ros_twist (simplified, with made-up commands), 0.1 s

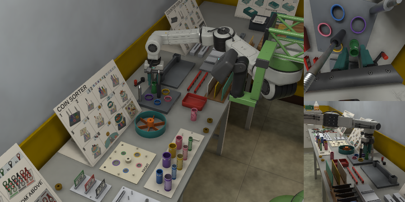R 928 -122 82, 1 0 -100, 93 37 1, 35. Base. Camera 274 1164 1098, 36 -70 -62, -89 -45 -1

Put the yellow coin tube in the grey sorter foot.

twist: {linear: {x: -0.005, y: -0.005, z: 0.202}, angular: {x: 0.00, y: 0.00, z: 0.00}}
gripper: {position: 0.035}
cmd_vel: {linear: {x: 0.000, y: 0.000}, angular: {z: 0.00}}
